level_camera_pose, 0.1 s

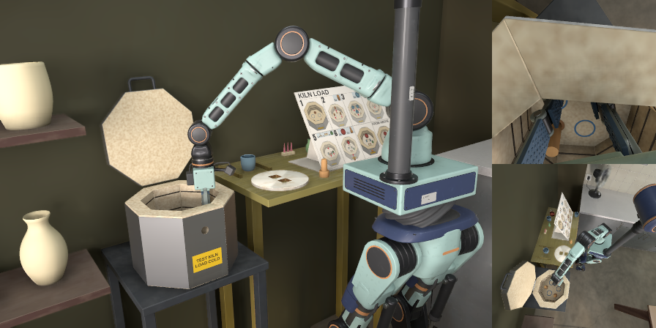R -142 526 1197, 0 100 -1, 13 -1 -99, 35. Base. Camera 1370, -1 28 96, 100 5 0
R465632549500600499513499401035 B500500500

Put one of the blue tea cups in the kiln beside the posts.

R465623549
